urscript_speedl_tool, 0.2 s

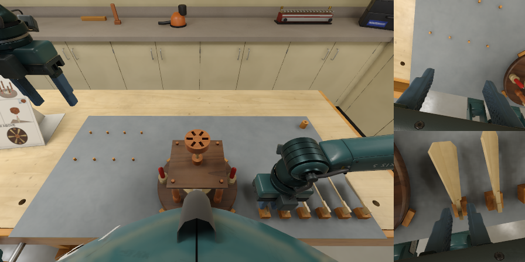R 191 462 162, 0 100 -3, 100 0 0, 22. L -329 233 315, 0 100 0, 100 0 -1, 70. Base. Head 0 47. Camera 523, 0 73 68, 100 0 0

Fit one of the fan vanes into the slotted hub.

speedl(in_tool([-0.002, 0.002, 0.049, 0.00, 0.00, 0.00]), a=5) # right
rq_move(204) # right
speedl(in_tool([0.000, 0.000, 0.000, 0.00, 0.00, 0.00]), a=5) # left
rq_move(93) # left
set_base([0.000, 0.000, 0.00])
set_head([0.00, 0.00])
